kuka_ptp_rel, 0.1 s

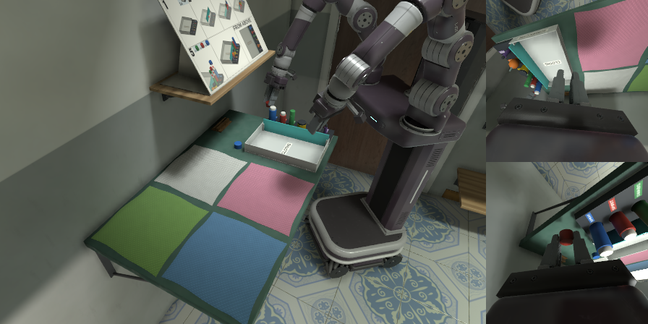R joints 15 26 16 113 58 17 -96, 470 -244 88, 33 17 -93, -43 90 1, 26. L joints 12 13 9 110 30 47 -96, 441 188 216, 16 -34 -93, 90 45 -1, 15. Torso joints 664. Base. Camera 794 890 704, -13 -76 -64, -98 18 -1

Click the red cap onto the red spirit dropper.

R: PTP_REL {A1 -0.74, A2 0.45, A3 -2.88, A4 2.37, A5 -4.21, A6 -0.98, A7 7.40}
R: GRIP(0.0)
